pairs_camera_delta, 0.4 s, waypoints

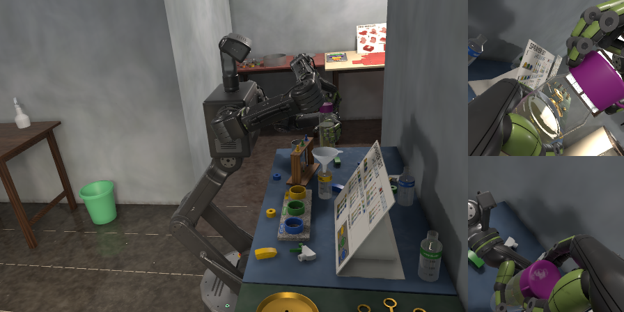R 380 -198 1594, 12 91 40, 99 -15 5, 47, tips 23 14 124, 23 77 126, 5 75 125, -10 43 56, -22 41 51. L 364 -102 1609, -77 35 -52, -62 -24 75, 28, tips 15 -16 125, 21 -61 123, 4 -58 122, -13 -64 122, -27 -86 109. Base. Camera 1642, -11 -90 -41

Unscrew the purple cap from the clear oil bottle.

R: position x=-1 y=-2 z=+2 rotation rx=-3.7 ry=-29.6 rz=-13.0 grip=-18 thumb thumb_x=-11 thumb_y=+42 thumb_z=-14 index index_x=-1 index_y=-26 index_z=-7 middle middle_x=+0 middle_y=-19 middle_z=-6 ring ring_x=+0 ring_y=+0 ring_z=+0 little little_x=+0 little_y=+0 little_z=+0 | L: position x=+0 y=+0 z=+0 rotation rx=+0.2 ry=+0.6 rz=+0.7 grip=-15 thumb thumb_x=+2 thumb_y=-23 thumb_z=-4 index index_x=+0 index_y=+11 index_z=-3 middle middle_x=+0 middle_y=+0 middle_z=+0 ring ring_x=+0 ring_y=+0 ring_z=+0 little little_x=-1 little_y=+2 little_z=+1 | base forward=+0 left=+0 turn_left=+0.0
